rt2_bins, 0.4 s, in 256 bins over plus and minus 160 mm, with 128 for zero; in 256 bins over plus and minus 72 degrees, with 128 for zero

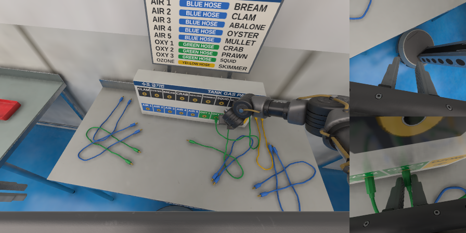R 600 -293 68, 46 -22 -86, -16 -97 16, 15. L 219 491 237, 10 -54 -84, -75 -59 29, 30. Base. Head 0 54. Camera 118 1 790, 58 0 -81, 0 -100 0

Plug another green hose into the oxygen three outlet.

0 125 128 128 128 128 128 254 128 128 128 128 128 128 185 128 128 128 128 128
